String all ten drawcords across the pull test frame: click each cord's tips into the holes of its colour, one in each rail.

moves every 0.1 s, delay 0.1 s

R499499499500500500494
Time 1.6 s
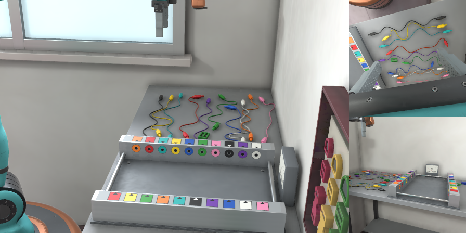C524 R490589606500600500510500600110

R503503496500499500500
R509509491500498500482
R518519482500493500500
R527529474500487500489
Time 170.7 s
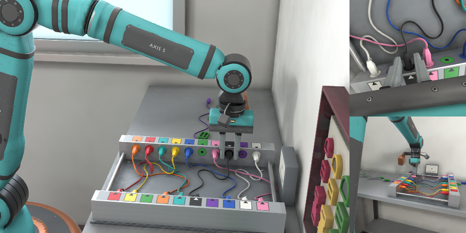C524 R537653524500600500401500510024

R498478497500500499503
R495467500
R489464510500501500500
R481472528500502500500
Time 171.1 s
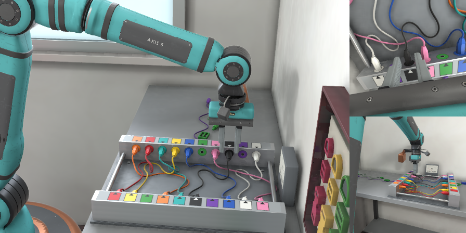C524 R536646523500600500401500510027

R474485544
R469498555500502500500
R467506559500502500500
R467514558501503500500
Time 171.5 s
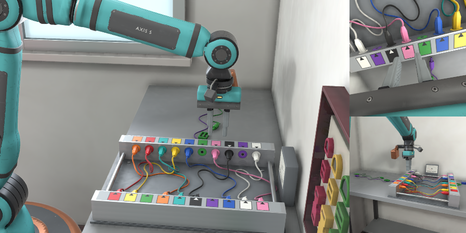C524 R528641537500600499401500512027

R469518554
R475517543
R482514531
R490508517
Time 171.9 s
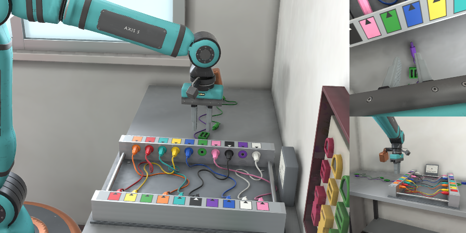C524 R519647554500600500401500515027

hold
hold
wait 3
R499499500
R499499501
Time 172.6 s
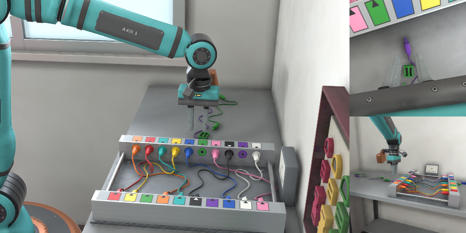C524 R517649557500600500401500515027

hold
hold
hold
R499506499500501500500
R498515498
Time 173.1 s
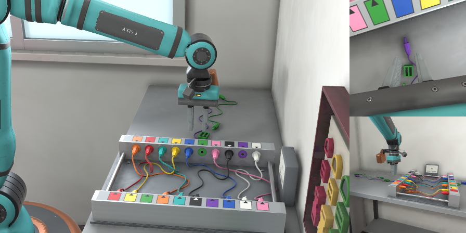C524 R517649557500600500401500515027

R498526497500502500500
R499531497
R499528498
R499522499
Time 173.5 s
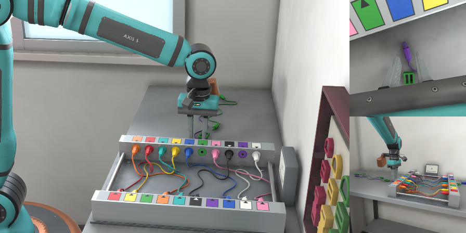C524 R517657556500600500401500516027

R499512500
hold
R499501500
R499500500500500500473
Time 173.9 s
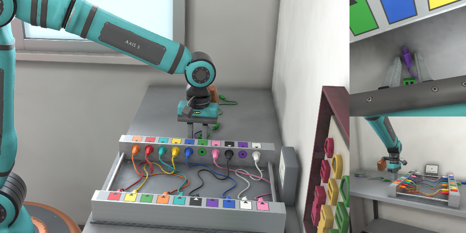C524 R517661556500600500401500516027

hold
hold
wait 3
R499489499
R499479499
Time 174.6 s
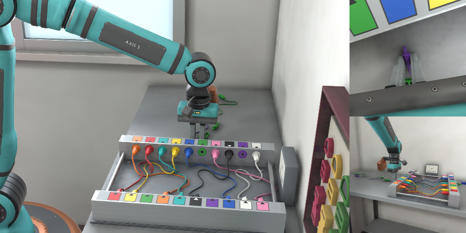C524 R517662556500600500401500516012

R497464499
R495455499
R489450499
R482450498
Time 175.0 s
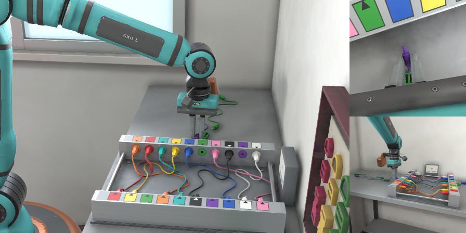C524 R517653556500600500401500516012

R474454496
R467459494
R460465493500499500500
R456470493
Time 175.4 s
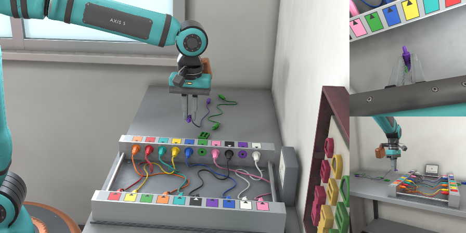C524 R510638555500600500401500516012

R452475493
R452477493
R451478493
R451478492500499500500
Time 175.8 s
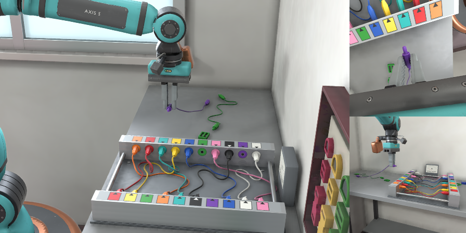C524 R495629553500600500401500516012

R451479490
R452479487
R455481481
R462483474499499501500
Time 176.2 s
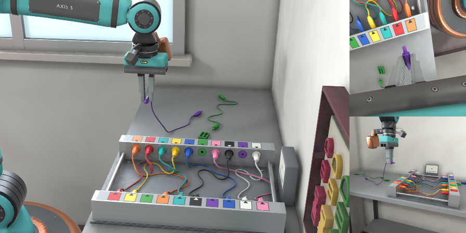C524 R480622550501600500401501515012

R478490466
R496497459
R515505458
R526510460500500500500
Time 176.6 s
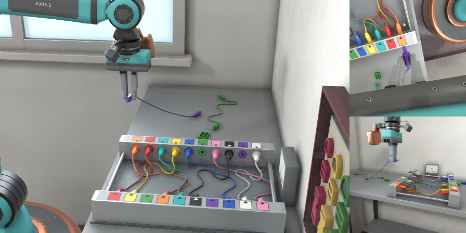C524 R471619540500600500401500514012

R534514464
R537515466500499499500
R538515468
R539516468499499500500
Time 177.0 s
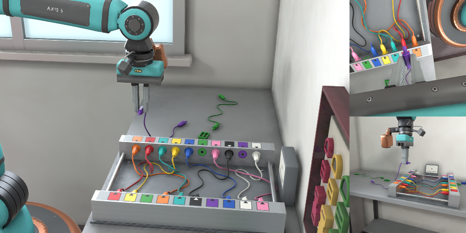C524 R481623527500600501401500514012

R539515469499499500500
R539516469
R539516469
R539516469
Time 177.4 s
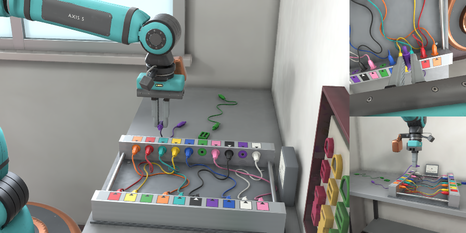C524 R494628517500600500401500512012

R539516469500499499500
R539515469
R538515470
R538516469
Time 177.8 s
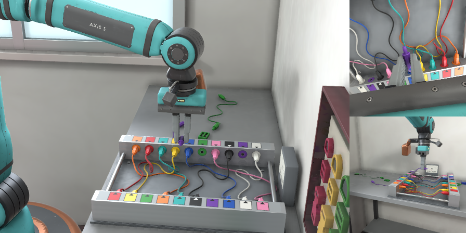C524 R507633507500600500401500512012

R536519468499499500500
R532522467
R525525465
R517529464
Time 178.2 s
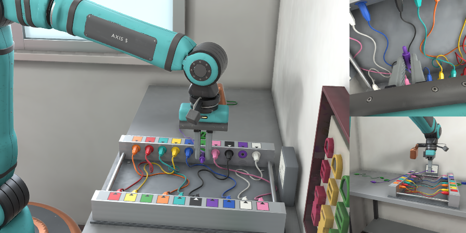C524 R519640497500600500401500511012

R509529463
R502528464
R498520469
R496512476
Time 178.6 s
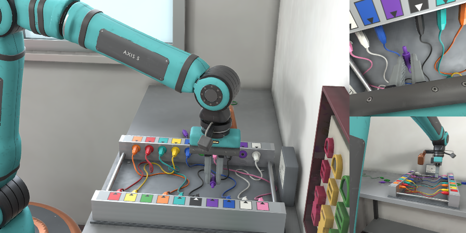C524 R524649485500600500401500511012

R497504486
R498500494
hold
hold
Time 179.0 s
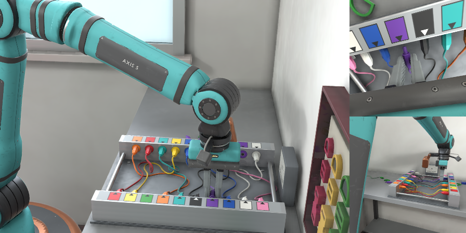C524 R523653478500600500401500511012

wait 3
R500498502
hold
hold
R499499501
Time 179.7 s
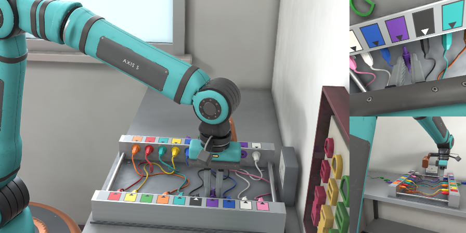C524 R523652479500600500401500511012

R499499501
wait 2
R499499499
R499499496
R498499494
R498499493
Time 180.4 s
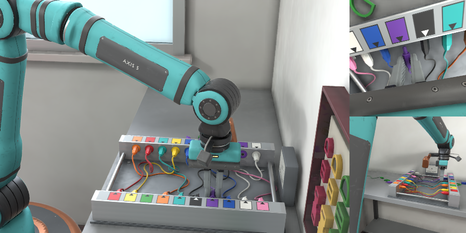C524 R523653478500600500401500511012

R498499493
R499499493
R499499493
R499498493
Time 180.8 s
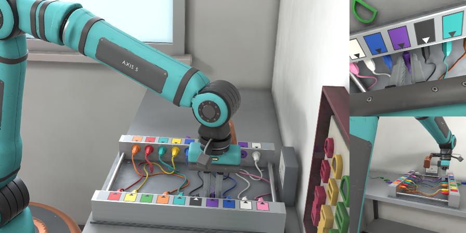C524 R523653476500600500401500510012

R498498493
R498498493
R498498492
R498498491
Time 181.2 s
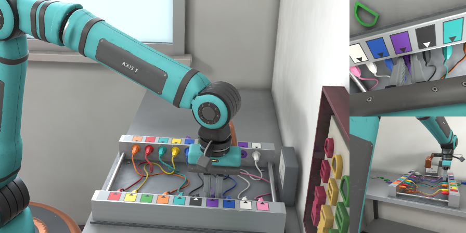C524 R523653474500600501401500511012

R498498490
R498498490
R499499500499500500500
hold
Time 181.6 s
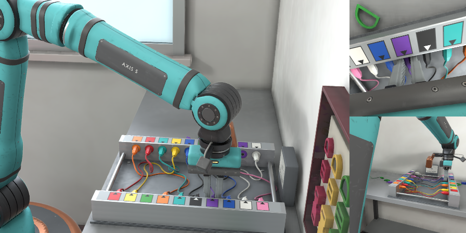C524 R523653473500600501401500510012

hold
R499499500
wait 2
R499499500500500500500
hold
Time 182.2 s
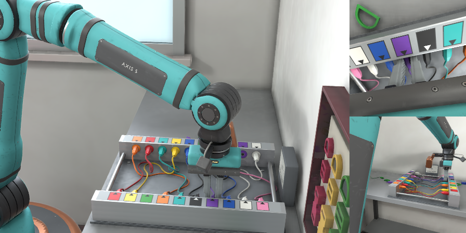C524 R523653473500600501401500510012

hold
hold
hold
R499499501
hold
hold
R499499501500500500512
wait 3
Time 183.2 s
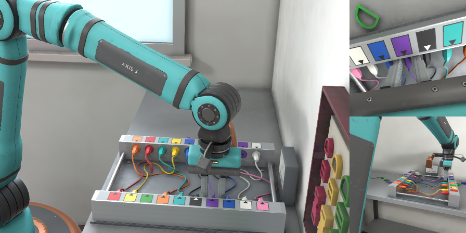C524 R522653473500600501401500510024

R500497501
R500490502499500500500
R500480506499500500503
R498468517499499500500
R497460530499498500500
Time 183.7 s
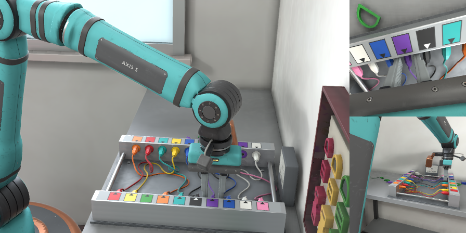C524 R523651473500600501401500510024

R495465546500497500500
R493477558500495500500
R492491566500494500500
R491497570500494500500
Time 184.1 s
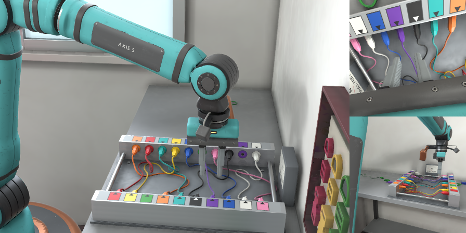C524 R522640485500600500400500508027

R490500571500494500500
R490500571501494499500
R490501571501494500500
R490501571501494500500
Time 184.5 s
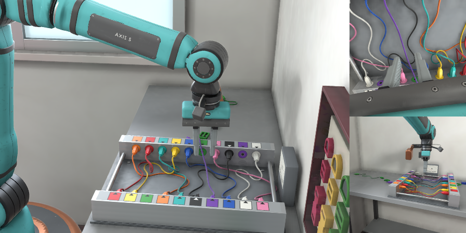C524 R519640508500600499400500501027

R490502571501494500500
R490501570500494500500
R490502570501494500500
R490503570501494500500
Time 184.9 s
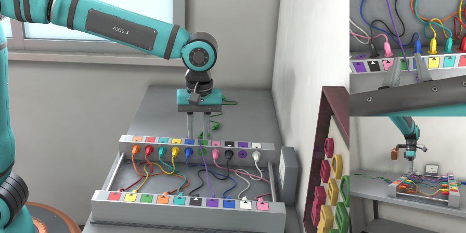C524 R516641531500600499400500494027

R490505570501494500500
R490507568501495500500
R492508558
R494508544
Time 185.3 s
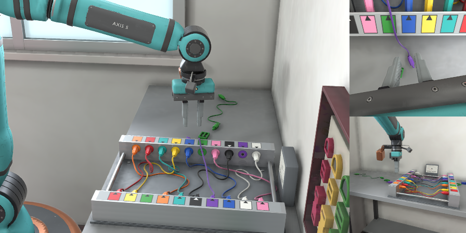C524 R513642553500600499401500487027

R496505526
R498502512
hold
hold
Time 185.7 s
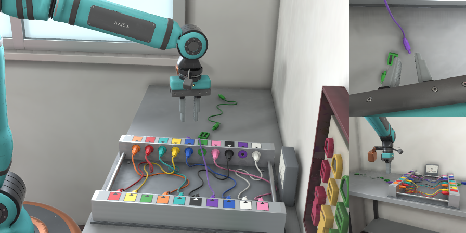C524 R511645565500600500401500486027

hold
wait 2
R499499498
hold
R499499498
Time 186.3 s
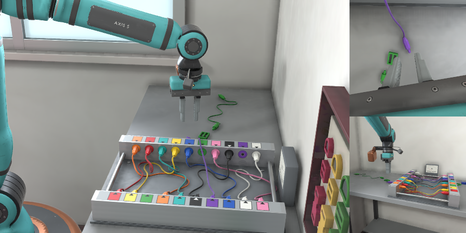C524 R511645565500600500401500486027

hold
R499499499
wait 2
R500509497500497500500
R500520495500494499500
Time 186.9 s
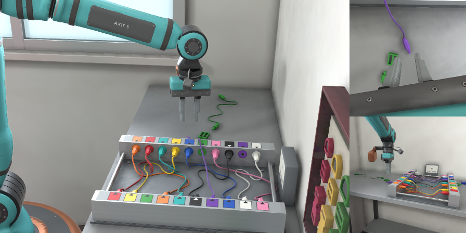C524 R511645564500600500401500486027

R501535493500490500500
R501542493500489499500
R500539495500491500500
R500529497
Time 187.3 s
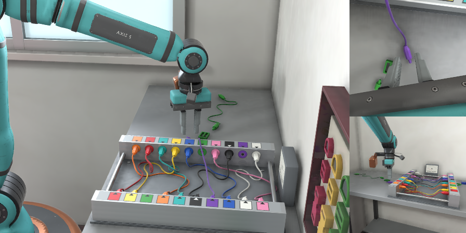C524 R512656562500600500403500476027

R499516499
hold
hold
R499499500500500500473
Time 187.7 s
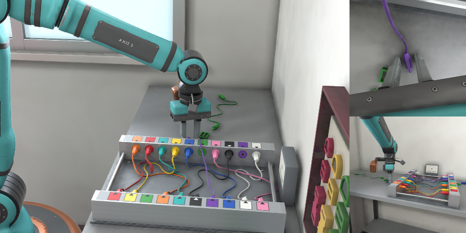C524 R512662562500600500404500473027

hold
hold
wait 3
R499489500
R499478499
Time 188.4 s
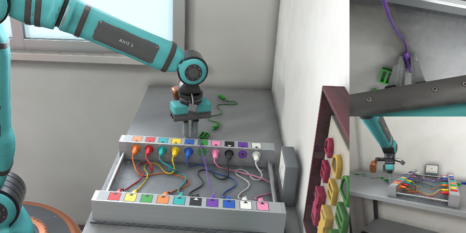C524 R512662562500600500404500473012

R500459498500502500500
R503446494500505500500
R512442482500508500500
R521449467500510500500
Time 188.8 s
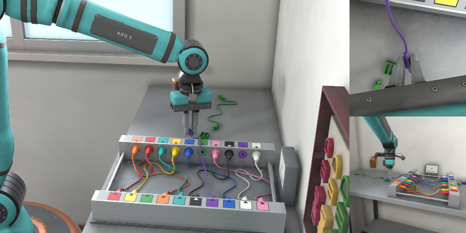C524 R512652561500600500403500475012

R531467453500511500500
R537482445499511500500
R540493440499511500500
R541497439499511499500
